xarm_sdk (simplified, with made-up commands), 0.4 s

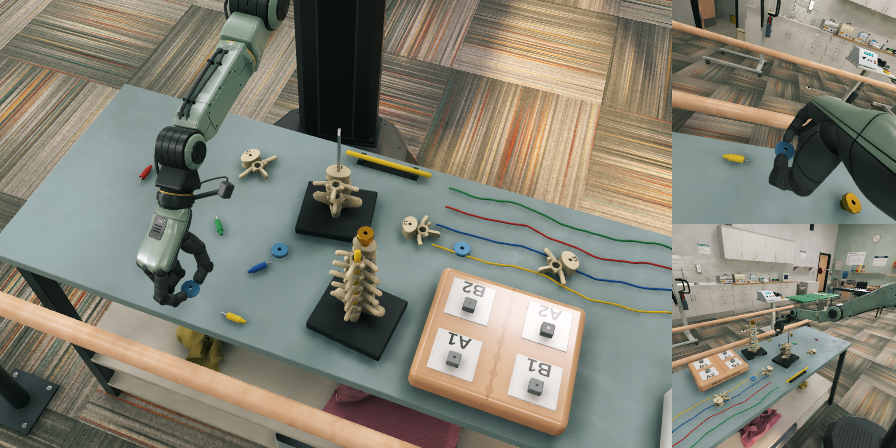R 901 -94 59, 17 30 -94, 91 -42 3, 13, tips 23 33 129, 24 77 132, 8 54 78, -14 51 69. Base. Camera 1452 271 1097, -58 -10 -81, -18 98 1
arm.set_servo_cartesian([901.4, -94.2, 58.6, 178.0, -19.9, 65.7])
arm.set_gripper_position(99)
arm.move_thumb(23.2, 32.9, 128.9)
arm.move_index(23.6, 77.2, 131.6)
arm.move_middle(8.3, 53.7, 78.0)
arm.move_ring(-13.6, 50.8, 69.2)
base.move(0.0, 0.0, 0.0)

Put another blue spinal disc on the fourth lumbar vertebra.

arm.set_servo_cartesian([901.5, -94.2, 91.7, 178.2, -19.9, 65.6])
arm.set_gripper_position(0)
arm.move_thumb(22.3, 34.7, 127.4)
arm.move_index(24.5, 71.4, 128.9)
arm.move_middle(8.3, 53.0, 78.3)
arm.move_ring(-13.6, 50.8, 70.2)
